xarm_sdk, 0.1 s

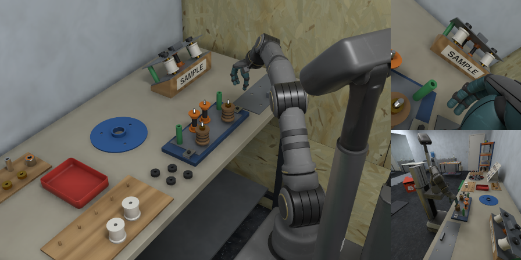R 482 -399 145, 0 0 -100, 94 -35 0, 31, tips 13 17 105, 20 61 105, 5 61 105. Base. Camera -211 811 1012, 47 -64 -61, -81 -58 -2
arm.set_servo_cartesian([482.1, -398.8, 145.2, -179.9, 0.0, 69.7])
arm.set_gripper_position(326)
arm.move_thumb(12.8, 17.4, 104.7)
arm.move_index(19.9, 60.7, 105.5)
arm.move_middle(5.1, 61.1, 105.5)
base.move(0.0, 0.0, 0.0)

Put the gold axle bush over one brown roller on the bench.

arm.set_servo_cartesian([481.9, -398.4, 145.4, -179.9, 0.0, 69.7])
arm.set_gripper_position(323)
arm.move_thumb(12.7, 17.7, 104.6)
arm.move_index(19.9, 60.4, 105.2)
base.move(9.6, 40.3, 0.0)
